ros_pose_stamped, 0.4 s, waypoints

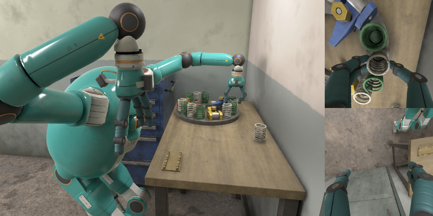R 328 -418 1069, 0 0 -100, 0 100 0, 126, tips 0 -75 146, 12 74 147, -12 74 147. L 546 510 892, -2 1 -100, 100 4 -2, 41, tips 0 29 145, 12 -29 146, -12 -29 146. Base. Camera 535 -867 1287, -28 91 -31, 96 29 -2
right_pose: {position: {x: 0.3278, y: -0.4182, z: 1.0693}, orientation: {x: 0.001, y: -1.000, z: -0.002, w: 0.001}}
right_gripper: {position: 0.1261}
right_thumb: {thumb_x: 0.0000, thumb_y: -0.0749, thumb_z: 0.1456}
right_index: {index_x: 0.0115, index_y: 0.0736, index_z: 0.1467}
right_middle: {middle_x: -0.0115, middle_y: 0.0736, middle_z: 0.1467}
left_pose: {position: {x: 0.5462, y: 0.5103, z: 0.8916}, orientation: {x: -0.694, y: -0.720, z: 0.002, w: 0.012}}
left_gripper: {position: 0.0412}
left_thumb: {thumb_x: 0.0000, thumb_y: 0.0292, thumb_z: 0.1448}
left_index: {index_x: 0.0115, index_y: -0.0290, index_z: 0.1464}
left_middle: {middle_x: -0.0115, middle_y: -0.0292, middle_z: 0.1465}
base: {forward: 0.0000, left: 0.0000, turn_left: 0.000}

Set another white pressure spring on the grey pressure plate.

right_pose: {position: {x: 0.3277, y: -0.4184, z: 1.0692}, orientation: {x: 0.001, y: -1.000, z: -0.002, w: 0.001}}
left_pose: {position: {x: 0.5461, y: 0.5100, z: 0.8908}, orientation: {x: -0.694, y: -0.720, z: 0.002, w: 0.012}}
left_gripper: {position: 0.0395}
left_thumb: {thumb_x: 0.0000, thumb_y: 0.0308, thumb_z: 0.1448}
left_middle: {middle_x: -0.0115, middle_y: -0.0293, middle_z: 0.1465}
base: {forward: 0.0001, left: 0.0000, turn_left: 0.000}
